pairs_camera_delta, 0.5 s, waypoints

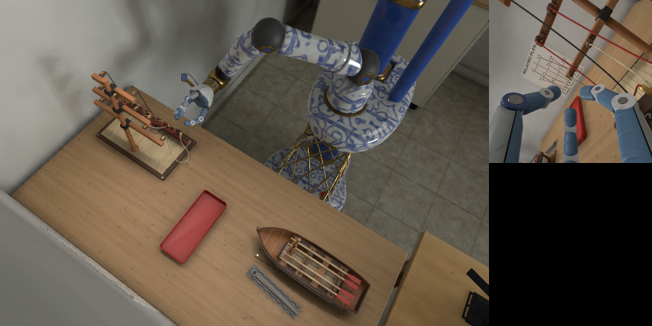R -213 -157 1182, -55 72 -41, -5 47 88, 30, tips 0 -23 147, 20 11 146, -20 11 147. Base. Camera 1152, 6 -47 -88

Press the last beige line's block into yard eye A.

position x=+26 y=-43 z=+50 rotation rx=-5.1 ry=+9.6 rz=+7.0 grip=+28 thumb thumb_x=+0 thumb_y=-14 thumb_z=+0 index index_x=+13 index_y=+7 index_z=+0 middle middle_x=-13 middle_y=+7 middle_z=+0 | base forward=+0 left=+0 turn_left=+0.0
